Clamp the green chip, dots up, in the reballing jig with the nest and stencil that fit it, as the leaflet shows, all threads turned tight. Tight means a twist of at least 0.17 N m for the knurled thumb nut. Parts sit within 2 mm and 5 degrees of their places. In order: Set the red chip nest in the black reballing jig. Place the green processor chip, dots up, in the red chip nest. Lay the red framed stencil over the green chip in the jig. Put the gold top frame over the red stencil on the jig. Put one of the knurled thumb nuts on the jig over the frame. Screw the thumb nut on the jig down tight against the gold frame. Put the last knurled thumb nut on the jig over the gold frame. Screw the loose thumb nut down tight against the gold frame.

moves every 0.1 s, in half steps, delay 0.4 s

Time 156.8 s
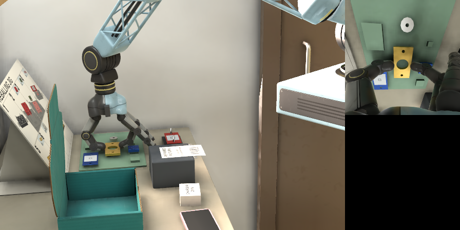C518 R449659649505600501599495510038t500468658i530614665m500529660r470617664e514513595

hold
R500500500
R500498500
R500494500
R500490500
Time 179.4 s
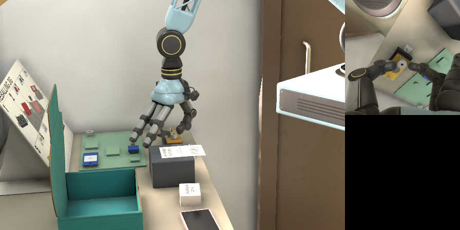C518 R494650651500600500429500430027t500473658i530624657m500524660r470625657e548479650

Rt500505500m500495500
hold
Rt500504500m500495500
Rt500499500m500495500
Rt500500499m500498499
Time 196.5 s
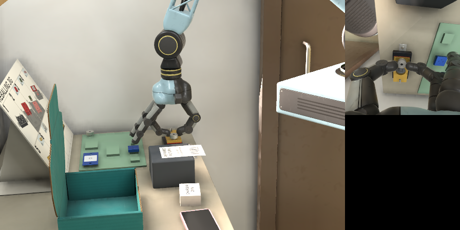C518 R494651651500600500400500507017t500477658i530614666m500518660r470616665e544478637

R501500501501604499500
R501502501501604499500
R500502500503604500500
R500502500501602501500
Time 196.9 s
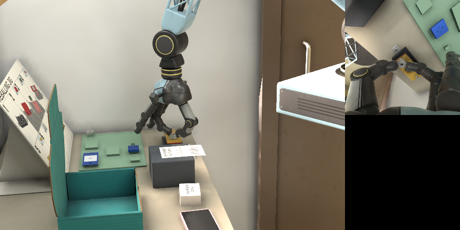C518 R494651651499600499442500582017t500477658i530613667m500517660r470612667e542478628

R501502501500602500500
R501502501500604500500
R500502500501604499500
R500502500501604499500e484522434
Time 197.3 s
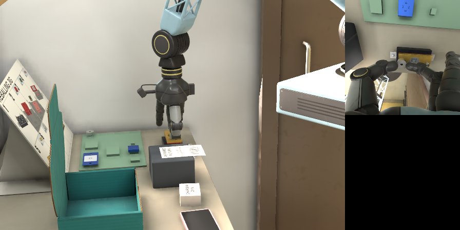C518 R495651651500600500508500600017t500477658i530613667m500517660r470612667e539480617

R500502500501604499500
R500500500500602500500
R500500500500598500500
R500502500501596499500
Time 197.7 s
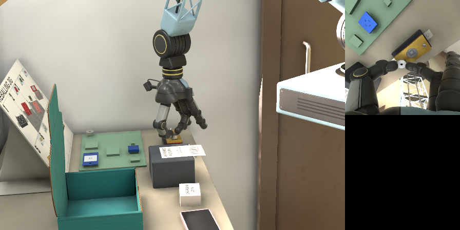C518 R495651651500600500582500557017t500477658i530613667m500517660r470612667e536483605

R500502500501596499500
R500502500500594500500t500505498i500499500m500493497r500504497e486530446
R500502500500592500500i500498501r500503498
R500502500501572499500t500506497i500496502m500492496r500502499
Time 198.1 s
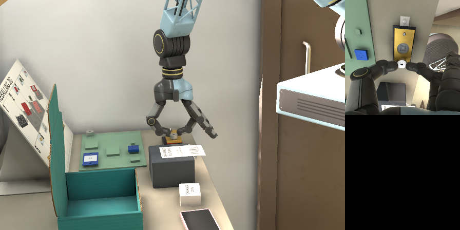C518 R495651651500600500599500485017t500478658i530613667m500517660r470612667e533488593

R500502500500536500500i500493504m500491496
Rt500507497i500492504m500490496r500498501
Ri500492504m500489495r500498502
Rt500507496i500494504m500488494r500495503
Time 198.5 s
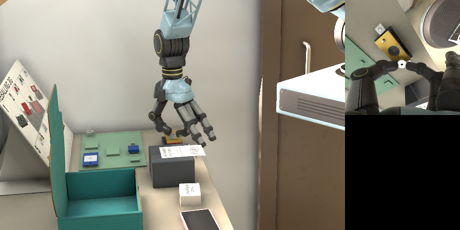C518 R495651650500600500573500432017t500478658i530611668m500518660r470613667e531494583

Rt500504498i500499501m500493497r500498501
Rt500501500i500503498m500499500r500501499
Rt500499500m500501500r500504498
Ri500503498
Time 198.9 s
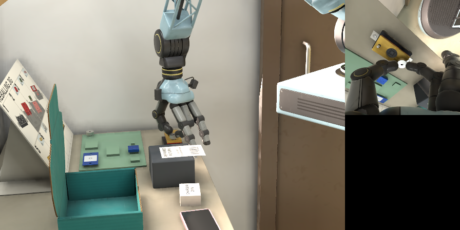C518 R495651650499600499566500425017t500478658i530602672m500518660r470612668e531494583

Rt500498500m500502500
Rt500498500
R501500501t500495500m500505500
Ri500504498m500505500r500502499
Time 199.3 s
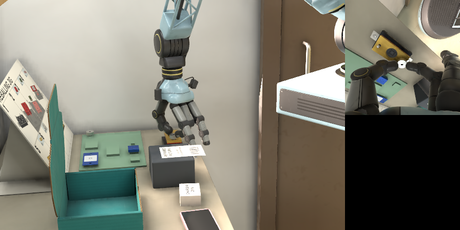C518 R495651650499600499567500425017t500478658i530603671m500518660r470613667e531494583

Rt500498500i500511493r500506495
Ri500513492r500506495
R500500500500484500500i500512491r500509492
R501500501500448500500i500510493r500509492
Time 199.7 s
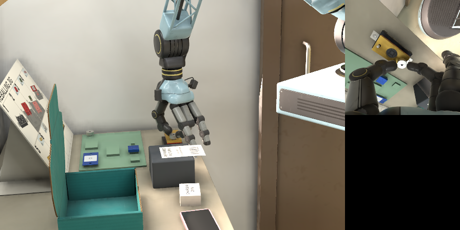C518 R495651651500600499567500426026t500474658i530605671m500522660r470614666e531494583

R501498501500418500500r500509492
R501498501500408500500i500504496r500507494
R500500500500406500500r500503497
R500500500500404500500i500501499r500505496e510478544
